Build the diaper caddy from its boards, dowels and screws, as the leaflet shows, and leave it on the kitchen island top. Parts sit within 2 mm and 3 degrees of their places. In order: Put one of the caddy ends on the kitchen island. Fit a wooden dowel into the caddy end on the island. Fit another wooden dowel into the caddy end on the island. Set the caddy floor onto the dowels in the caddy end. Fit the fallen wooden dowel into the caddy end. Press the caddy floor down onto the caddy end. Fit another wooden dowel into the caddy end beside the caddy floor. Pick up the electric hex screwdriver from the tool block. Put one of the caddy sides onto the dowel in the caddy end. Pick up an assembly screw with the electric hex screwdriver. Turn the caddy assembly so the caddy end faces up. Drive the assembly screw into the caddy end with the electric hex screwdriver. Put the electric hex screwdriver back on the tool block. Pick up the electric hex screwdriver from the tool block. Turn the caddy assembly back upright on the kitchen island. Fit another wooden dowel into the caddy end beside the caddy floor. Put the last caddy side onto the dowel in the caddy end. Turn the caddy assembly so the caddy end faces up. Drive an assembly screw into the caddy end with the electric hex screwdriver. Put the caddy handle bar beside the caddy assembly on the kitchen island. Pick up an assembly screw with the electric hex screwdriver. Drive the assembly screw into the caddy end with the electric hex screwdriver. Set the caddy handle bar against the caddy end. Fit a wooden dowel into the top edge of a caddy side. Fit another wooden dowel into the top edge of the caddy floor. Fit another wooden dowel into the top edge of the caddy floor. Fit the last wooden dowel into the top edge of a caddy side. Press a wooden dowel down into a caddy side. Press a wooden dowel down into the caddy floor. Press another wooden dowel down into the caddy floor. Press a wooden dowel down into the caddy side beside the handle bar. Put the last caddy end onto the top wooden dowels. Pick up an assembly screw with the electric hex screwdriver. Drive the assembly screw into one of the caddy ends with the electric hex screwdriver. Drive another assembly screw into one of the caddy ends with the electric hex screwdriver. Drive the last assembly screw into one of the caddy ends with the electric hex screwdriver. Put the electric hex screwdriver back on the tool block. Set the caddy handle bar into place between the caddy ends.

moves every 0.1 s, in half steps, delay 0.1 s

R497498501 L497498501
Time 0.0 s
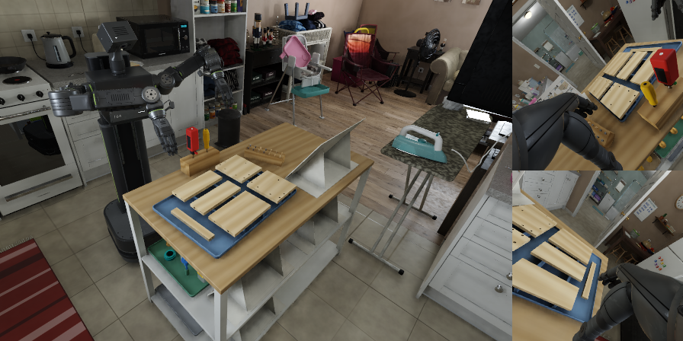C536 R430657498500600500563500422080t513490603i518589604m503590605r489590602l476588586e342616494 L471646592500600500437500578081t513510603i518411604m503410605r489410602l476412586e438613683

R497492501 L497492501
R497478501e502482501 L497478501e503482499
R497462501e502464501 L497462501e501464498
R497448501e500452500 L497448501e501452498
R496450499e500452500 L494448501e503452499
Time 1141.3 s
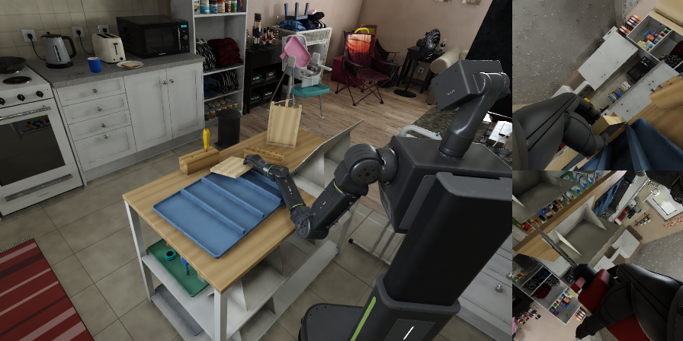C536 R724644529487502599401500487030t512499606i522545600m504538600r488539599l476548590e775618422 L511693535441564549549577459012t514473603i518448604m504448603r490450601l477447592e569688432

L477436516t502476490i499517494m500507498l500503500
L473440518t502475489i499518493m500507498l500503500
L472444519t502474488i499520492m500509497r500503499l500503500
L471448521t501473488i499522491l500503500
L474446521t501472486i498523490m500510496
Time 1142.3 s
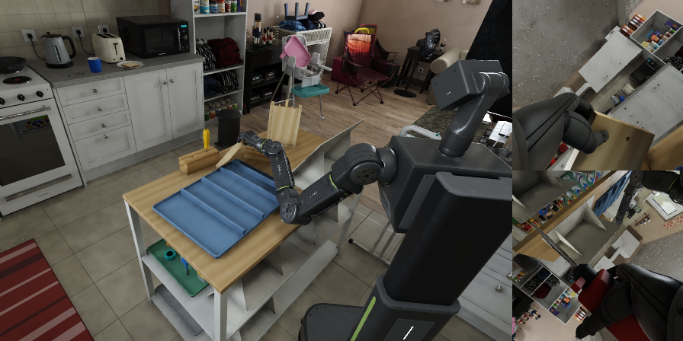C536 R724644529487502599401500487030t512499606i522545600m504538600r488539599l476548590e775618421 L502668543441565549550576459008t515470603i517448606m503451605r490453601l476453592e555680441

L499464497t501468482i499528486r500503499
L499480497t501467481m500511494
hold
Lt501466479i499529485m500512494r501503499
hold
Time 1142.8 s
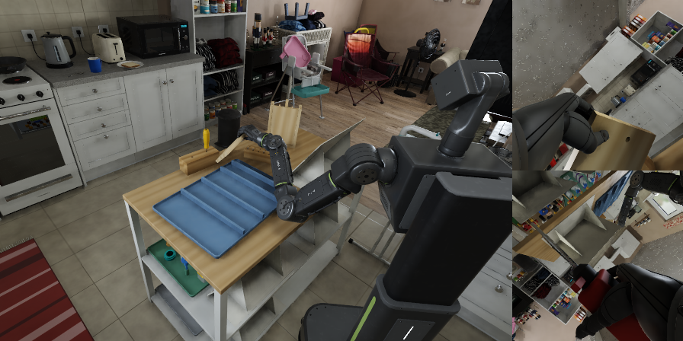C536 R724644529487502599401500487030t512499606i522545600m504538600r488539599l476548590e775618422 L502663543441565549550576459008t515470603i517448606m503451605r490453601l476453592e553679441

Lt501464478i499530484r501504499
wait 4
Lt500465478i499530483m501512493r500505498
hold
hold
R499496497 L499496497
R499488497e501490503 L499488497e499490502
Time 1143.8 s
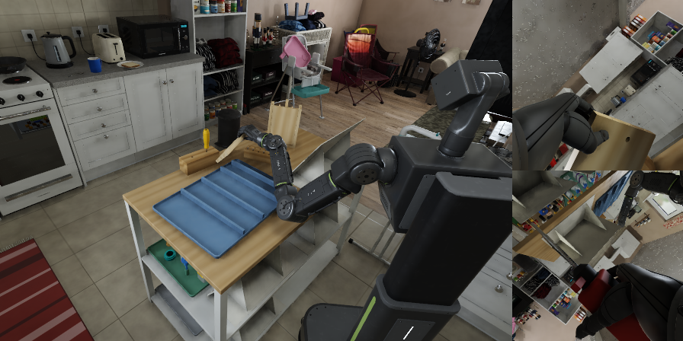C536 R724644529487502599401500487030t512499606i522545600m504538600r488539599l476548590e775618421 L502663543441565549550576459008t515470603i517448606m502451605r490454601l476453592e553679441

R499474497e501476503 L499474497e500476500
R499458497e501460503 L499458497e500460500
R499444497e499452502 L501444496t499465479r501505498e499450502
R499436497e500448500 L501434496e498446503
R499438497e500448500 L501436496e498446503
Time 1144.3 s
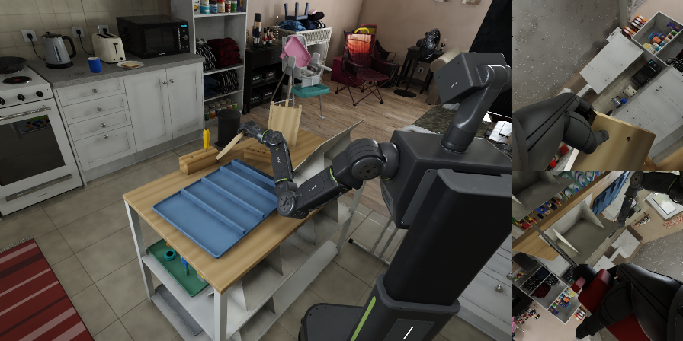C536 R724637529487502599401500487030t512499606i522545600m504538600r488539599l476548590e775610421 L502656542441565549550576459008t514470603i517448606m502451605r490454601l476453592e552671441

R499442497e500448500 L499442497e501448503
R499446497e501448503 L499446497e501448503
R499446497e501448503 L499446497e501448503
R499446497e501448503 L499446497t498465479r501506497e501448503
R499446497e501450503 L499446497e501448503
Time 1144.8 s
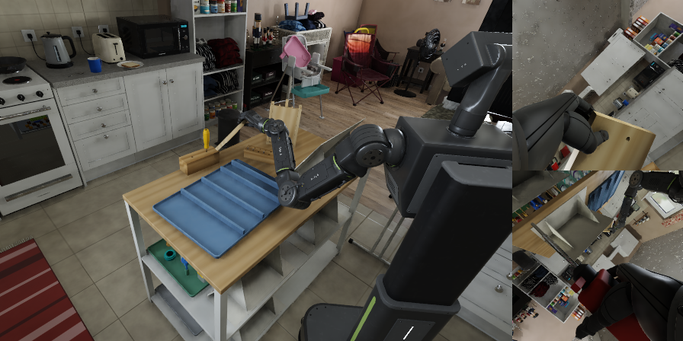C536 R724625529487502599401500487030t512499606i522545600m504538600r488539599l476548590e775599421 L502644542441565549550576459008t514470603i517448606m502451605r490454601l476453592e552660442

R499448497e501450503 L499446497e501448503
R499446497e501450503 L499446497e499448502
R499446497e501450503 L499446497e500448500
R499448497e501448503 L501448496e502448501
R501448496e501448503 L501448496e502448501
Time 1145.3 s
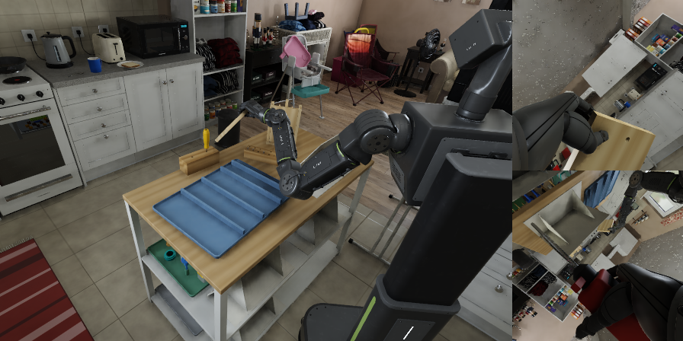C536 R724614529487502599401500487030t512499606i522545600m504538600r488539599l476548590e775588421 L502633543441565549550576459008t514470603i517448606m502451605r490454601l476453592e552649442

R501454496e499448504 L501454496e503450499
R499466497e499456504 L499466497e504458501
hold
L499492497
hold
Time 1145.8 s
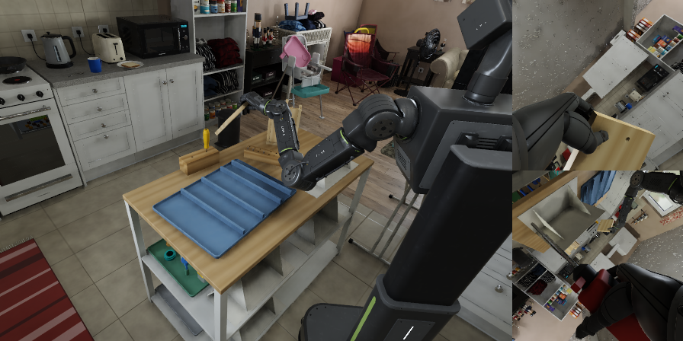C536 R724607529487502599401500487030t512499606i522545600m504538600r488539599l476548590e775580422 L502626542441565549550576459008t514470603i517448606m502451605r490454601l476453592e553642441

hold
R499496494
R499496494
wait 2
Lm502512494r500507496
hold
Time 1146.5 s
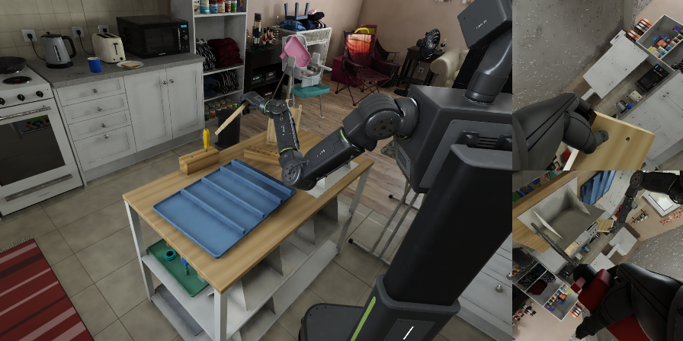C536 R724607529487502599401500487030t512499606i522545600m504538600r488539599l476548590e775580422 L502626542441565549550576459008t514470603i517448606m502451605r490454601l476453592e553642441

hold
L507496507489506505500
L516500519479516510500
L520508531464528509500
L520520538457538506500
